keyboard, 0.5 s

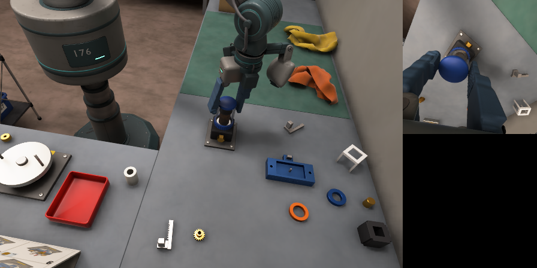R 125 474 500, -1 100 0, 97 1 23, 59. Camera 1390, 5 77 64, 100 -6 0

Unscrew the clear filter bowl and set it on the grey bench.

> a2 s10 e20
